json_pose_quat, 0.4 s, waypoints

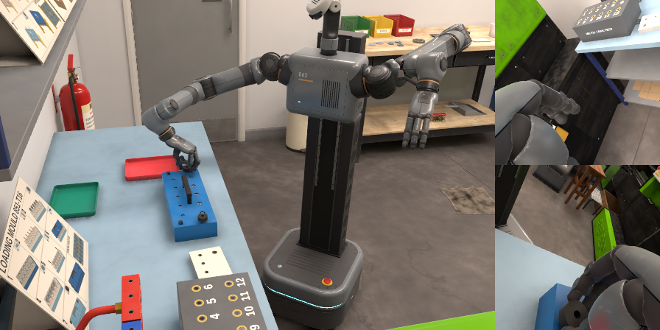R 521 -361 78, 1 0 -100, -35 94 -1, 25, tips 17 27 123, 25 68 124, 6 68 124, -13 40 65. L 425 405 330, -1 0 -100, -100 -7 1, 96, tips 17 13 122, 29 -106 123, 6 -107 125, -18 -107 121. Base. Camera 1854 580 928, -79 -41 -46, -46 89 1
{"right": {"position": [0.521, -0.361, 0.078], "rotation": [0.003, -0.177, 0.984, -0.003], "gripper": 0.025, "thumb": [0.017, 0.027, 0.123], "index": [0.025, 0.068, 0.124], "middle": [0.006, 0.068, 0.124], "ring": [-0.013, 0.040, 0.065]}, "left": {"position": [0.425, 0.405, 0.330], "rotation": [0.003, 0.732, -0.681, -0.002], "gripper": 0.096, "thumb": [0.017, 0.013, 0.122], "index": [0.029, -0.106, 0.123], "middle": [0.006, -0.107, 0.125], "ring": [-0.018, -0.107, 0.121]}, "base": [0.000, 0.000, 0.000]}

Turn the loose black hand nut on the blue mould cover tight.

{"right": {"rotation": [0.005, 0.195, 0.981, -0.002], "gripper": 0.009, "thumb": [0.018, 0.039, 0.121], "index": [0.025, 0.063, 0.123], "middle": [0.006, 0.062, 0.122], "ring": [-0.013, 0.040, 0.060]}, "left": {"position": [0.424, 0.404, 0.330]}}
